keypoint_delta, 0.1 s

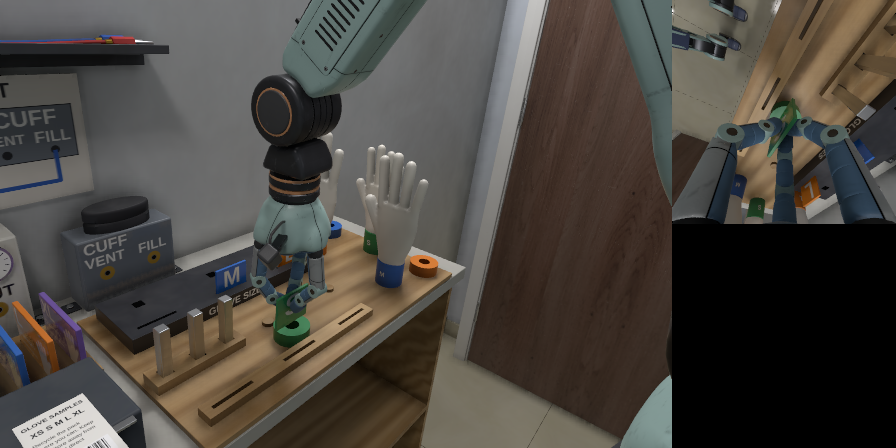R -37 338 515, 0 100 4, -75 -3 66, 1, tips 0 -10 145, 6 4 143, -6 5 143. Camera 424, 3 40 92, 100 -7 0

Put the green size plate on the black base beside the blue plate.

R464488522497500512504500507t500513493i490491492m510491493
